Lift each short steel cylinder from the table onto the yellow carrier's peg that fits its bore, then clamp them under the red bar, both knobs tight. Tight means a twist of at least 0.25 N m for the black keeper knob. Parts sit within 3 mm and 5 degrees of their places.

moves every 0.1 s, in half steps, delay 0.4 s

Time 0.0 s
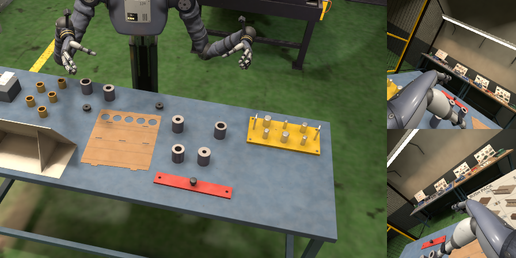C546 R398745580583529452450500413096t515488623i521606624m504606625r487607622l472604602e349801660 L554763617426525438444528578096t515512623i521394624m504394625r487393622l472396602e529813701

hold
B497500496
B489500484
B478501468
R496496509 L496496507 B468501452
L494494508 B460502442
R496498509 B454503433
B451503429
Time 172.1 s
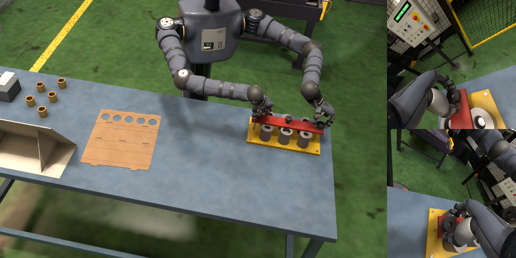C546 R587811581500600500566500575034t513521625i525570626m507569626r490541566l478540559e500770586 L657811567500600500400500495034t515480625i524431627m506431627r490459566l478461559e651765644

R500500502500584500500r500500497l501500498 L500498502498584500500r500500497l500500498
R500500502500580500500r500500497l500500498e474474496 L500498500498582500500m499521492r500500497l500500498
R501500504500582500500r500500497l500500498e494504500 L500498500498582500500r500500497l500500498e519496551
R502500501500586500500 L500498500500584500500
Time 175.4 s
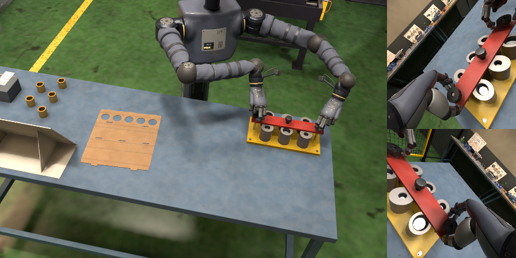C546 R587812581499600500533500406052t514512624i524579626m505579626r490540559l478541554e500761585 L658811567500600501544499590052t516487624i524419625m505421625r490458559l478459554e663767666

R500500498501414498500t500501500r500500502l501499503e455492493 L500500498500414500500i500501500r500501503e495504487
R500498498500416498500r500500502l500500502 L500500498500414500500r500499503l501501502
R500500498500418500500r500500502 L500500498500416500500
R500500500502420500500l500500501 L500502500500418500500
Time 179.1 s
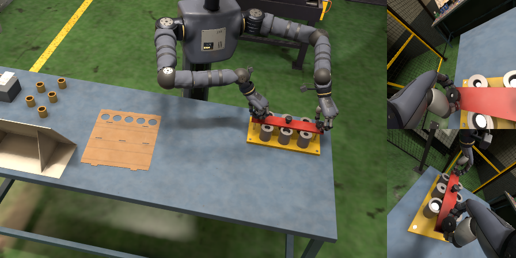C546 R586812581500600501589500454031t514523624i524570625m505568625r490540559l479539554e483766582 L657812567501600501472499596031t516476624i523430625m504430625r491460559l479460553e664764669

R504498499500588502500t510542482i496480493r500501499l500501499 L504498499500588500500
R504498499500598502500e592486528 L504498499500598500500
R502498500500590502500e579478527 L502498500500588502500t501460483m501521492r500498499l500500499
R504498499499552502500t512542482r499501499l500501500 L502498500499550502500
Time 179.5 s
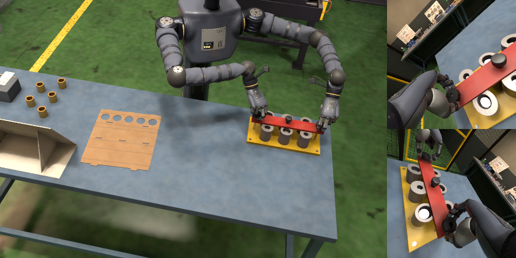C546 R586812581501600500539500408031t510522624i526568625m506568625r490541557l478540552e497765584 L657812567501600500539499592031t516477624i524430625m504430625r490458556l478458552e664766667

hold
L500498500502502500500
hold
R504498499t513543482i496480493r500501500
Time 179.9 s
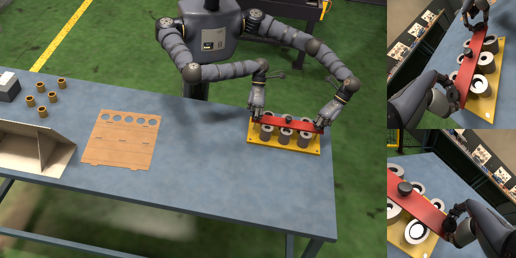C546 R586812581500600500485500401031t510522624i525568625m506568625r490542556l478541551e509763588 L657812567500600500581500558031t516477624i524431625m505430625r490457556l478458551e658768654

R504498499500502500500
hold
L502496500
R504498499
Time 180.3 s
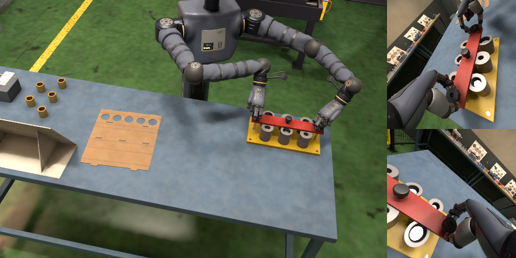C546 R586812581500600500483500402031t511522624i525568625m506568625r489542556l478542551e511763589 L657812567500600500583500556032t515477624i524431625m506430626r490457555l478458551e657768652

hold
hold
R504498499500498500500t508528492i498487496m500489496 Lt500474492i498514496m500513495
Rt501505499i500498499m500498499 L502496500500498500500t500495499i500502499m500503499
R504498499500494502500t500499500i500501500m500501500 L502496500500494500500t500501500i500499500m500499500
